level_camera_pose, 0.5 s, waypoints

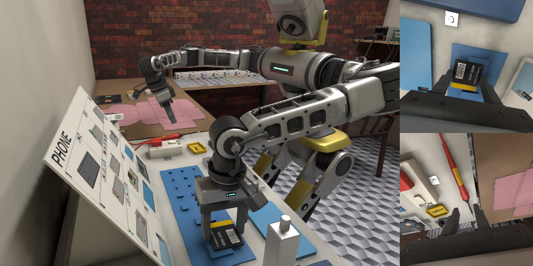R -103 322 913, 33 94 10, -31 0 95, 33. L 49 383 406, -1 100 2, -96 0 -26, 61. Base. Camera 409, 0 39 92, 100 0 0
R474580478533594510469500595033 L512596351499600502404500474061 B500500500

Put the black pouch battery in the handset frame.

L513592354500600502404500474059
